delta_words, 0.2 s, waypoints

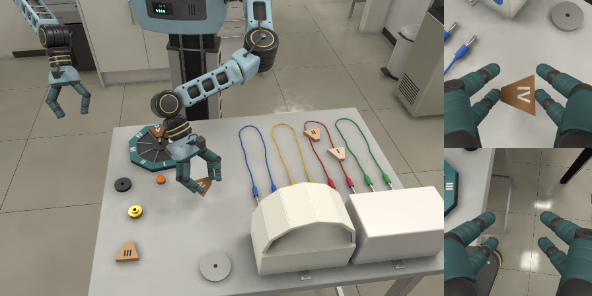R -460 676 825, 14 83 -55, -97 1 -23, 52, tips 19 -34 131, 19 34 131, -19 34 131, -19 -34 131. L -51 707 573, 41 78 -46, -74 0 -67, 41, tips 19 29 131, 19 -29 131, -19 -30 131, -19 29 131. Base. Camera 786, -1 71 70, 100 1 0

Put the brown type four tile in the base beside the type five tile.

R right 0 open 1t500500500i500501500m500500500r500500500 L left 30 up 5 away 34 cw 11 close 1t500500500i500500499m500504499r500496500 B500500500
